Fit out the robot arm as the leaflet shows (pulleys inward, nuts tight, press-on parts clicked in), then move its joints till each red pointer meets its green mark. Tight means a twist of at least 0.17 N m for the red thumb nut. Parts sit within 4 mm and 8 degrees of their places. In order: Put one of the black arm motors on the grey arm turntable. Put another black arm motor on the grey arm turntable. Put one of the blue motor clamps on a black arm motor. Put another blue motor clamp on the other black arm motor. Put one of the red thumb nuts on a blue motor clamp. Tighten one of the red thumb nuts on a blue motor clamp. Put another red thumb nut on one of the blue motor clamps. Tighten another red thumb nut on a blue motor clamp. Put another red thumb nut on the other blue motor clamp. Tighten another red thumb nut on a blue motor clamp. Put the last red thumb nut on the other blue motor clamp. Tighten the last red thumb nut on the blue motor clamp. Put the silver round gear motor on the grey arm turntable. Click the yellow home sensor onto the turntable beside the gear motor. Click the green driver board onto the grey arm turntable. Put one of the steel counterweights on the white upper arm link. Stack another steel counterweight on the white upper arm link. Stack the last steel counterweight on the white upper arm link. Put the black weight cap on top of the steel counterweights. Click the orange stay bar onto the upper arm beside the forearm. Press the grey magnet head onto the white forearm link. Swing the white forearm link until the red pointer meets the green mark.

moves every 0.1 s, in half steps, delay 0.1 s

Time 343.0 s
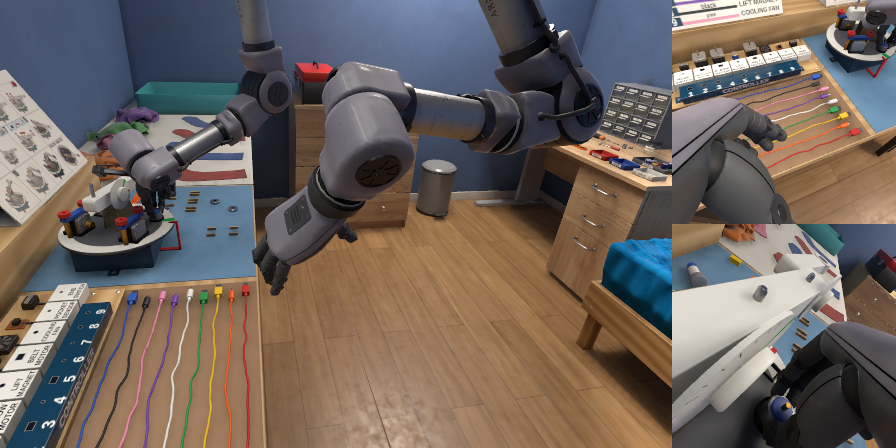C527 R392614482499600504489496599019t514527624i522562625m505562625r488543556l472540551e462539492 L494571374522581555594468509096t515512623i526395624m505394625r484394622l460398603e575523392

R508516503500500500500
R509518505
R511520506
R511522506
R511522506
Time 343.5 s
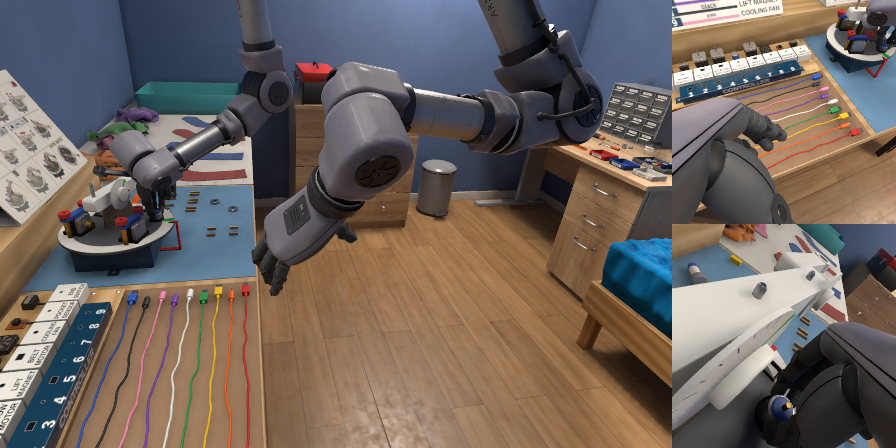C527 R392615482498600503489496599019t514527624i522562625m505561625r488543556l472540551e463539492 L493571374522581555594468509096t515512623i526395624m505394625r484394622l460398603e575523392

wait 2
R506512504
R501502502
R501496502
R500494500
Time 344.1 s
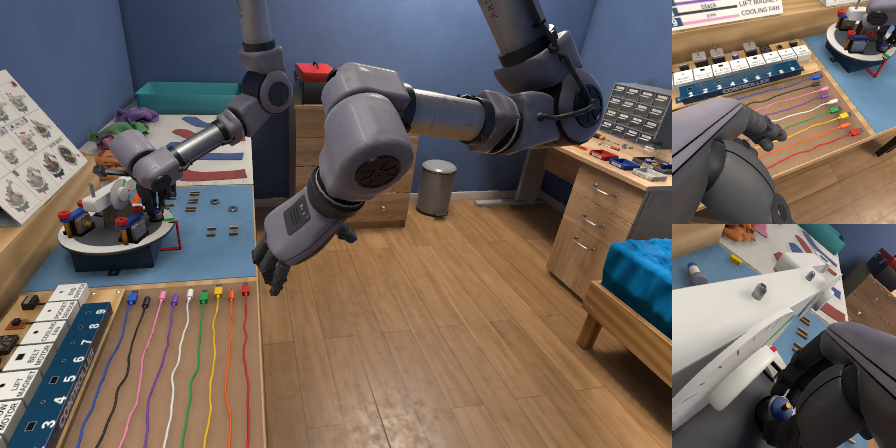C527 R392614482499600503489497599019t514527624i522562625m505561625r488543556l472540551e462539492 L493571374522581555594468509096t515512623i526395624m505394625r484394622l460398603e575523392

R498494501i498480492m500482491
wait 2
R499498503
R499502503t503529489i499485494m500486493
Rt501510497i500495498m500495498
Rt501500500i500501500m500501500
